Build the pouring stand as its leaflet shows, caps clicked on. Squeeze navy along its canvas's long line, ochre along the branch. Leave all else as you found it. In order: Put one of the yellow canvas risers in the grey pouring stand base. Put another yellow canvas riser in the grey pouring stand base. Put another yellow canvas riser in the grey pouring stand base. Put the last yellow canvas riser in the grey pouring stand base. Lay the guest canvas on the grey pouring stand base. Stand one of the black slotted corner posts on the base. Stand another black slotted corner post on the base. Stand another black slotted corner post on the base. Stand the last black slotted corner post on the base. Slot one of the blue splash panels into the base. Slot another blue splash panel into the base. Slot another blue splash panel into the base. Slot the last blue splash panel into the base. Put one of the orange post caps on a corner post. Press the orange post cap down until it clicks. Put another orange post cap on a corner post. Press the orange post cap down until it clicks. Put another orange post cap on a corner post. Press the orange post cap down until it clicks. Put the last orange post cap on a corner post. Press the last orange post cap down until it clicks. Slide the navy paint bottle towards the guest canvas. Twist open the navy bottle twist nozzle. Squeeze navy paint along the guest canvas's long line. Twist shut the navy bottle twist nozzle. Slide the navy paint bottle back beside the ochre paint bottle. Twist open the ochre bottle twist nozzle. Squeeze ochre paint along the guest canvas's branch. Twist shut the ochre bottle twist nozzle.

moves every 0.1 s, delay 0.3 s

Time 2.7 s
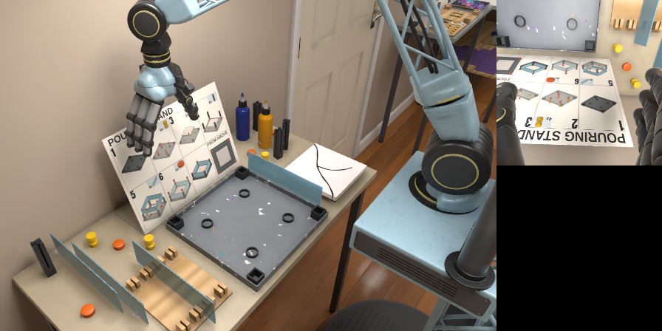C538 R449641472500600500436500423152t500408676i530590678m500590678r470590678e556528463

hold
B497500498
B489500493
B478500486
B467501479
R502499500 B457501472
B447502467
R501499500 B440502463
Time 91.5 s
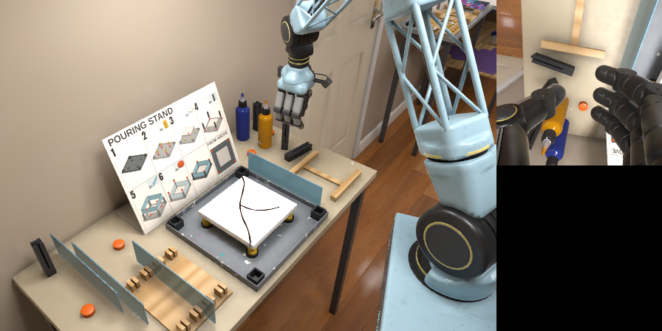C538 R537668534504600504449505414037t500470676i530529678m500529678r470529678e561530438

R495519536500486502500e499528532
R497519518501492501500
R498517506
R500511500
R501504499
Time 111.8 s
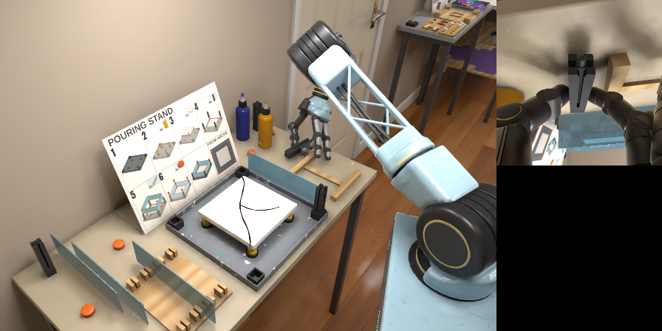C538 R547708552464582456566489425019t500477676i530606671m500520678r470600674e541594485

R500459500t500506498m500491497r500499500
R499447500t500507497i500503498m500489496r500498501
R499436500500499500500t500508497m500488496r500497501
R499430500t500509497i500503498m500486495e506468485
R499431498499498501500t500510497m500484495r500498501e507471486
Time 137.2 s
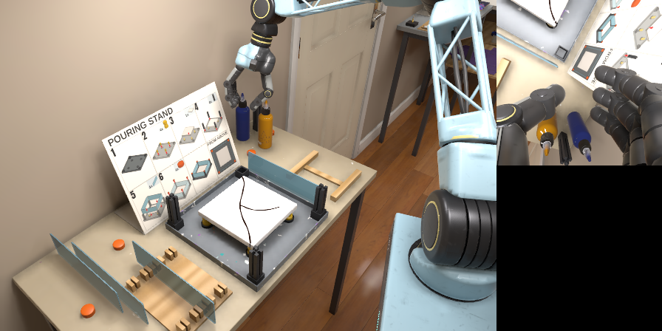C538 R499656540472595482407478530035t500470676i530527677m500528678r470527678e604561482

R518500567494521502500
R518501563495520502500
R515501558495519501500
R511507543497514501500
R506517526499509501500
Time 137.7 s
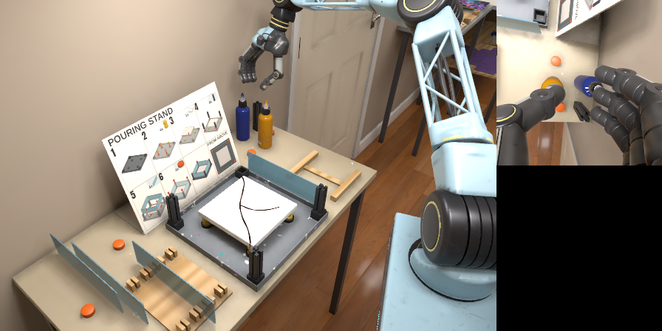C538 R509656574463591483425482564035t500470676i530527677m500528678r470527678e598579493

R501526511500504500500
R499532505e502517506
R495535502
R496536501
R496530501
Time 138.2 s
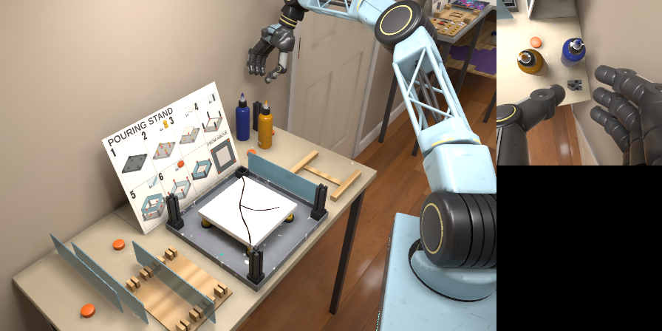C538 R513663590459590485438485577035t500470676i530527677m500528678r470527678e594592499

R497525500
R498515501
hold
hold
R500499499
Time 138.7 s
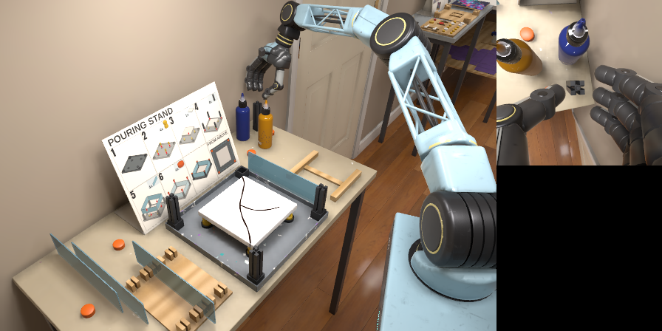C538 R511679591459590485438485577035t500470676i530527677m500528678r470527678e593598501

R500500499
R498507500
R496517500500499501500
R495524500500498501500
R496525500
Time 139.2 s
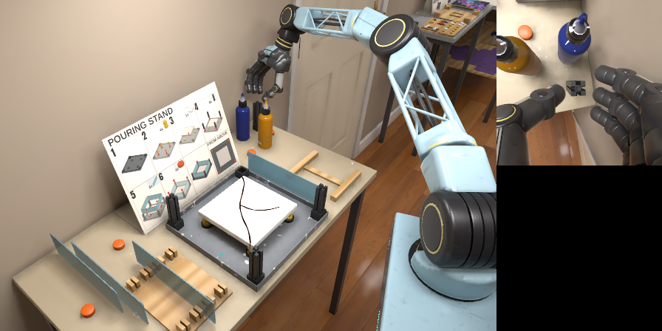C538 R511680591459590486438484577035t500470676i530527677m500528678r470527678e593598501

R498521500
R499517500
R500510500
hold
hold
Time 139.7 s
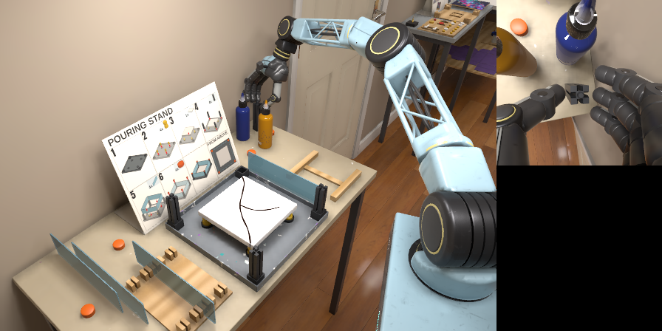C538 R509690591459590485437484576035t500470676i530527677m500528678r470527678e592604502

Rm500499500
Rt500504500i500497500m500496500r500497500
R500500500t500507500i500494500m500492500r500493500
Rt500510500i500491500m500490500r500490500
Rt500505500i500496500m500495500r500496500
Rt500499500i500496500m500499499r500496500
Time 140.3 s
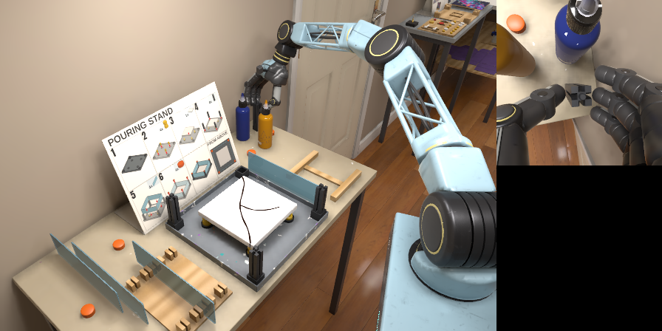C538 R509693591459590485437484576031t500472676i530526677m500525678r470526678e592605503

Rt500501499i500501500m500498499r500501500
Rt500506498i500499500m500495499r500498500
Rt500512497i500497499m500493499r500496499
Rt500514495i500495498m500492497r500494498
Rt500512496m500491497
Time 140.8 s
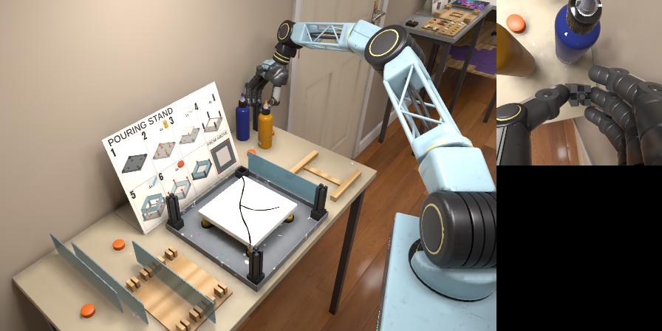C538 R509693591459590485437484576022t500475676i530519678m500521678r470519678e592605503

Ri500497499m500488496
Rt500509497
Rm500486496
hold
hold
R500495500
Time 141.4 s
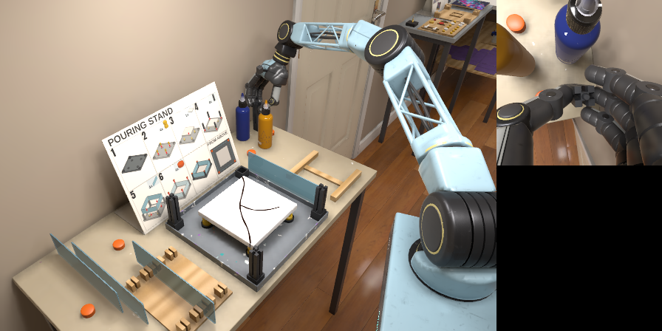C538 R509693591459590485437484576019t500481675i530514676m500523679r470513676e592606503

R500489500
R501479499
R503470498
R505461498e505481495
R505456497e505480494
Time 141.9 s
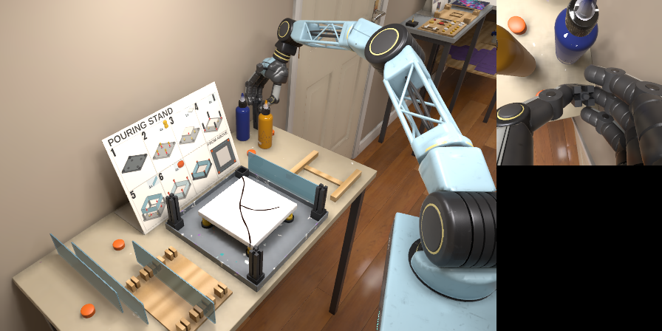C538 R509690591459590485437484576019t500481675i530514676m500523679r470513676e592605502

R505454497e504479493
R506453497e502479493
R505449498e499480493
R503445499e495482492
R499447492e496478491
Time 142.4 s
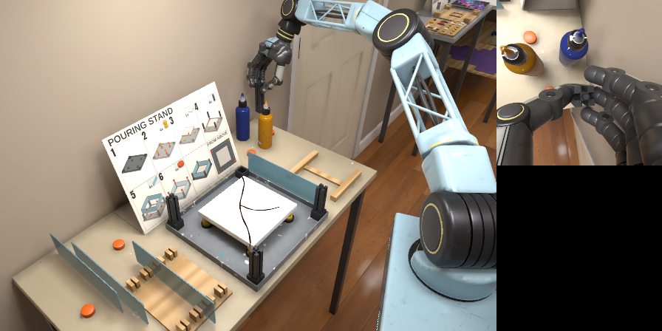C538 R512667590459590485437483576019t500480675i530514676m500523679r470513676e594592499

R496456482500499499500e503473488
R493471470500498499500
R491486460
R488497452499498500500
R487501445499497501500
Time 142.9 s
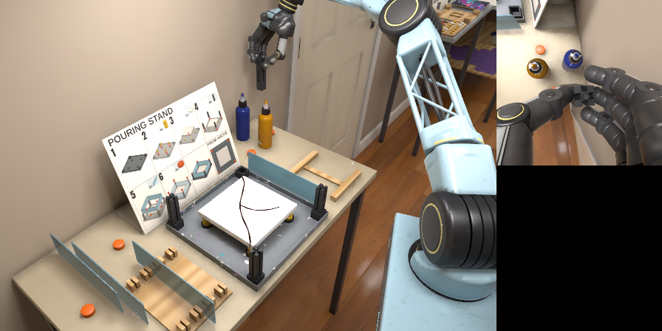C538 R512645586459590486436483575019t500481675i530514676m500523679r470513676e594583495

R485505439499497501500
R485511435500497500500e518468477
R484516435499497500500
R485522437499496500500
R485526439499497500500
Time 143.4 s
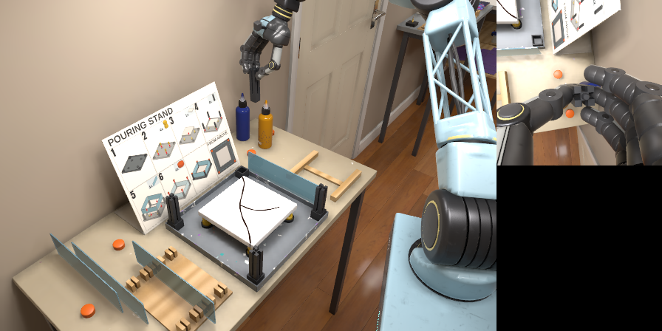C538 R504646555460590484433484573019t500481675i530514676m500523679r470513676e606560481

R486529443500497500500e503488489
R488530450
R492530465499498500500t500508497i500499500m500485495r500499500
R494529479
R497529490
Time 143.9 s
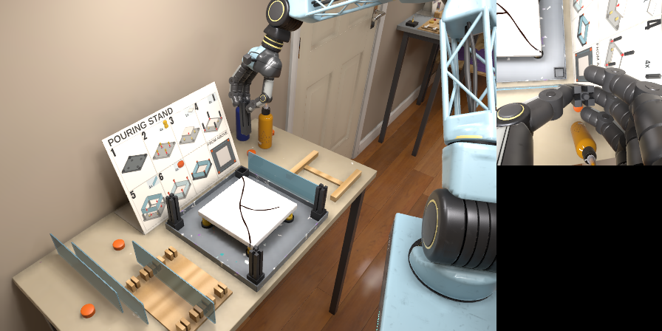C538 R498658527461590482430484569019t500480675i530514676m500523679r470513676e608552474

R499530495
R500530498
R500529499
R500525500e499513511
R500520500
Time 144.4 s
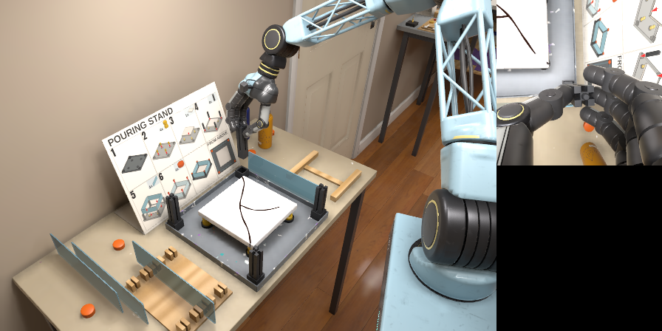C538 R496673519461590480429484568019t500480675i530513676m500523679r470512676e607554476

R500511500
hold
hold
hold
hold
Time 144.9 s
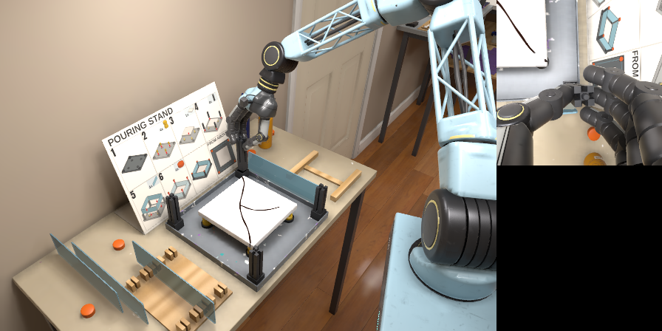C538 R496683519461590480429484568019t500480675i530513676m500523679r470512676e606560481

R501502499499500503500
R502504498498500505500
R502505498498500504500
R500505499499500502500
R499505499
R501506500
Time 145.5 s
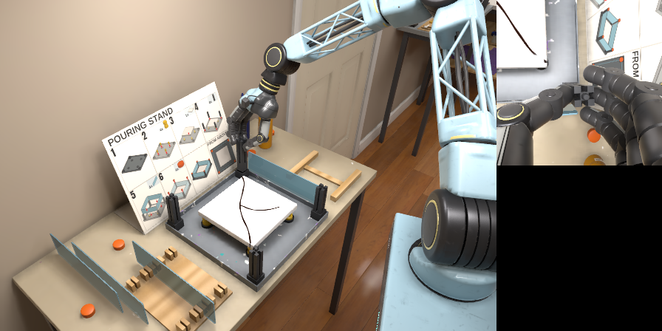C538 R496684519458588479429483569019t500480675i530513676m500523679r470512676e609562482

R500500500
hold
hold
hold
hold
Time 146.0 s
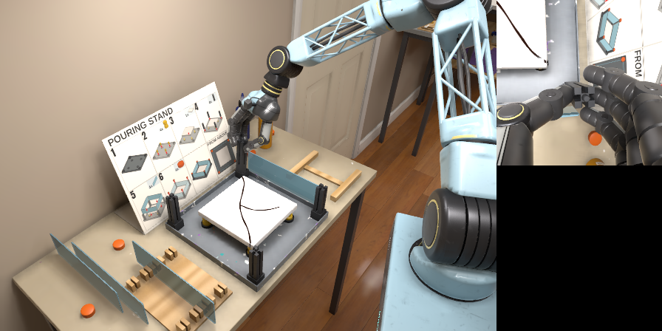C538 R496685518457587478430482569019t500481675i530513676m500522679r470512676e610563483

hold
R501497500
R501495500
R500495500
hold
hold
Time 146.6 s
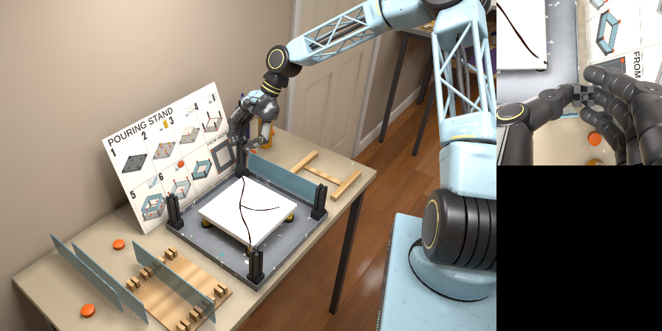C538 R496685518457588478430482569019t500480675i530513676m500522679r470512676e610563483

hold
Rt500507498m500484494
R500502499499499499500
R499503499498498498500
R499505499498499498500
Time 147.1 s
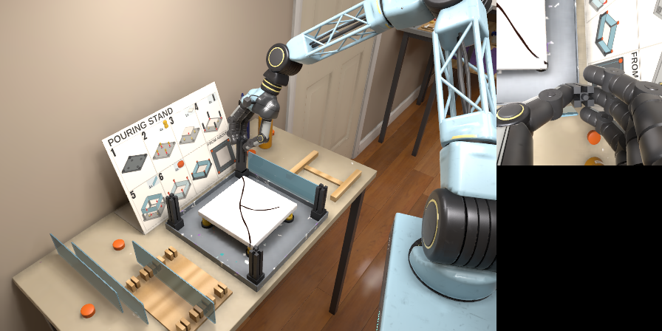C538 R496683518457588479430482569019t500480675i530513676m500522679r470512676e610562482

R500505500
R501505500
R500499500
hold
hold
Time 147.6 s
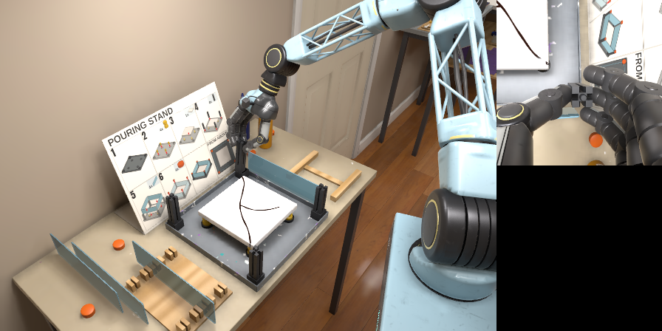C538 R496685518459588476429485568018t500479676i530513676m500521678r470512676e608564484

R500500499t500509497m500486496
hold
hold
R500497500
R500495500
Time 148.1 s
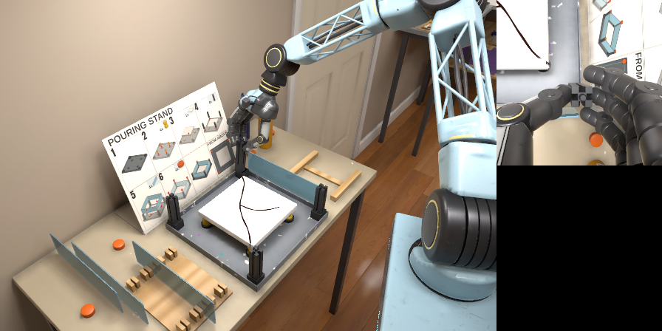C538 R496685518459588476428485568019t500479676i530513676m500521678r470512676e608563483

hold
hold
hold
R500500500499499499500
R499501500497498497500
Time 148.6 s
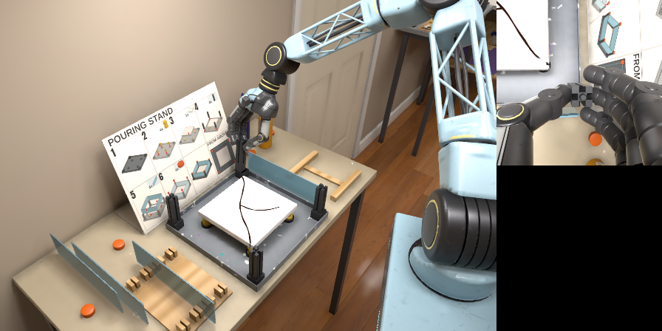C538 R496683518459588476428485568019t500479676i530513676m500521678r470512676e608563483

R498504500496497495500
R498506500497498496500
R499506499
R501499500500500500500
R500499500
hold
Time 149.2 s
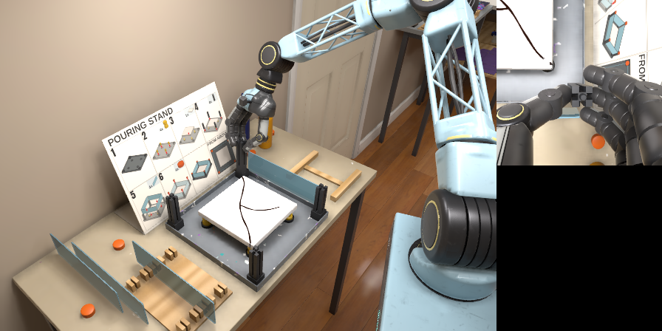C538 R495685518464589471426492567019t500479676i530513676m500521678r470512676e604565485

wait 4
R500501500
R500502500
R500503500
hold
hold
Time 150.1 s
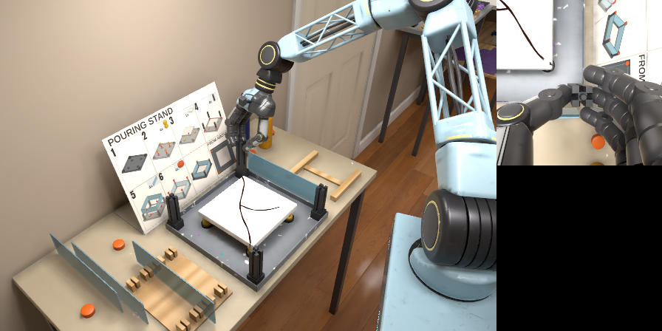C538 R495685518464589471426491567019t500479676i530513676m500521678r470512676e604565485

hold
R501502499
R501501499
R500501500
R499500499
hold
R499500499
R499499501
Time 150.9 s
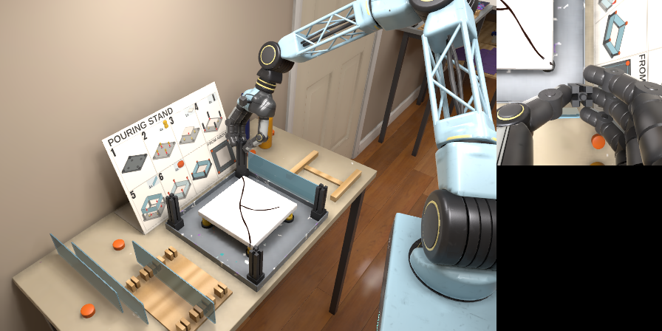C538 R495685518464589471426491567019t500480676i530513676m500521678r470512676e604565485

R499499502
R499501501
R500503500
R500503500
R500503500
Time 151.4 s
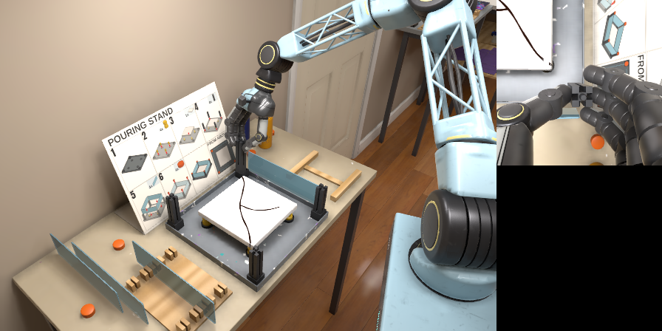C538 R495684518464589471426492567019t500479676i530513676m500521679r470512676e604565485

R500503499
R501502499
R501501500
hold
R499502500
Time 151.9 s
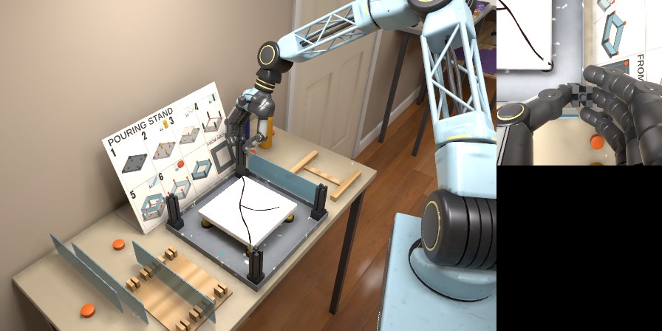C538 R495685518464589471426491567018t500480676i530513676m500521678r470512676e604565485

R499503499
hold
R500504499
R501503499
R502502499
hold
R499502499
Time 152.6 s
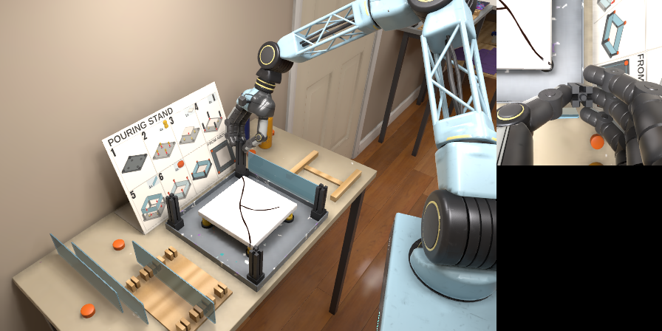C538 R495685519464589471426491567018t500480676i530513676m500521678r470512676e604565485

R499503500
hold
hold
R501503498
R500502498
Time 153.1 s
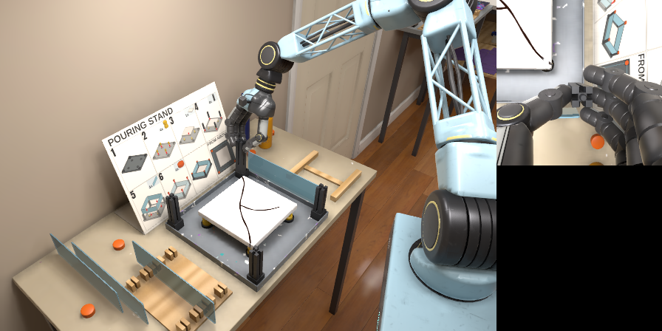C538 R495685519464589471426491567018t500480676i530513676m500521678r470512676e604565485

hold
hold
hold
R500503500
R500503499
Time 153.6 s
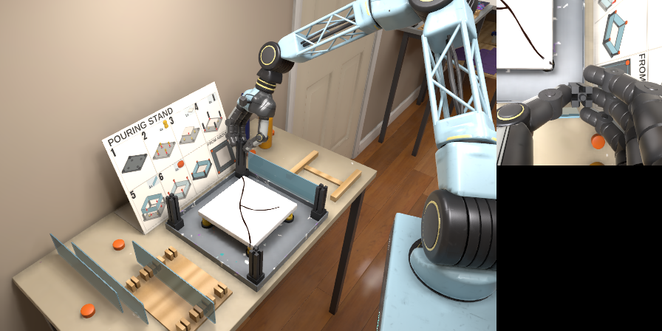C538 R495685518464589471426491567018t500479676i530513676m500521678r470512676e604565485

R500501498
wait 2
R500502500
R500503500
R500504500
R499503499
R498502499
R499501499
R500502500
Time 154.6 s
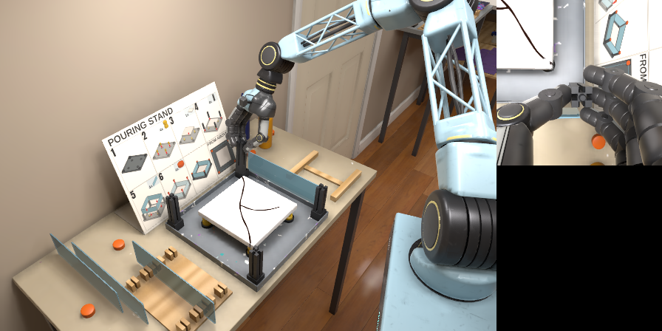C538 R496685518464589471426491567018t500479676i530513676m500521678r470512676e604565485

R500503500
hold
R499503499
R499502499
R498502499
R498502500
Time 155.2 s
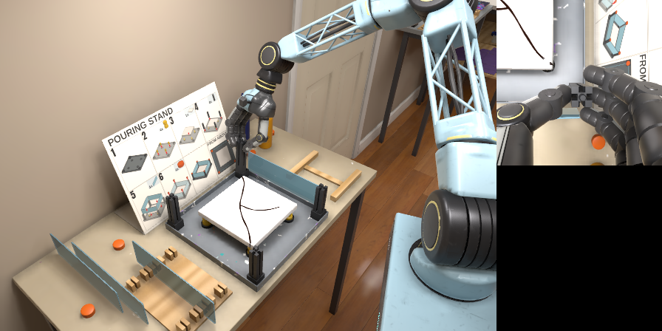C538 R495685518464589471426491567018t500479676i530513676m500521678r470512676e604565485

hold
hold
R500503500
hold
R499501500
R498501500
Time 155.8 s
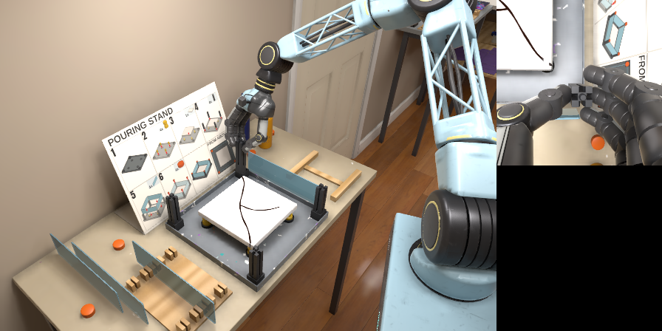C538 R495685518464589471426491567018t500479676i530513676m500521678r470512676e604565485

R498501500
R499500501
R501500501
R501500501
R501499501
R501499501
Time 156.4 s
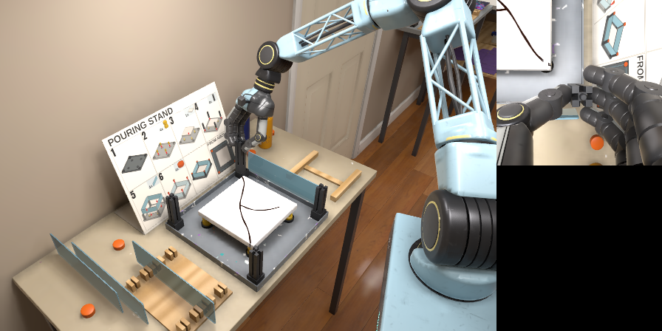C538 R494685518464589471426492567019t500479676i530513676m500521678r470512676e603565485

R501501500
R501502500
R500503500
R499504500
R499503499
